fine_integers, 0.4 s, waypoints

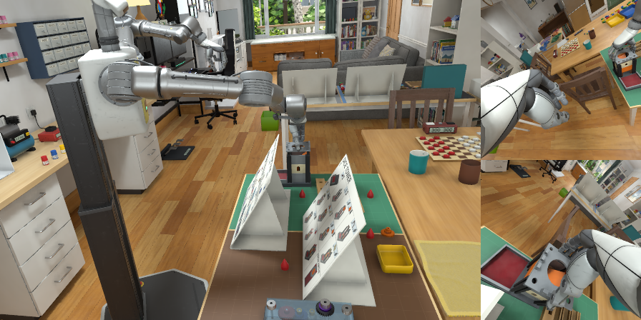R 736 2 187, 5 -4 -100, 41 91 -2, 100, tips 9 -9 133, 25 108 136, 7 107 135, -11 107 131. L 500 398 488, 0 0 -100, -100 10 0, 12, tips 16 -37 134, 26 -65 136, 7 -65 135, -11 -44 71. Base. Camera 155 -1335 769, 21 89 -40, 96 -27 -8
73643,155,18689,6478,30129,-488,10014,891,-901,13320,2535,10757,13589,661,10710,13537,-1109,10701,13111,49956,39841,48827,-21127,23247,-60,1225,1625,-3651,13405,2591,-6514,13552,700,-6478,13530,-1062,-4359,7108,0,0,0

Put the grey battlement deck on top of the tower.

73694,244,18109,6489,30184,-389,8540,890,2798,13619,2483,9083,13862,567,9653,13635,-1118,9928,13204,49941,39822,48836,-21121,23237,-62,1231,1631,-3652,13416,2590,-6517,13550,699,-6439,13527,-1065,-4379,7083,-7,1,-2
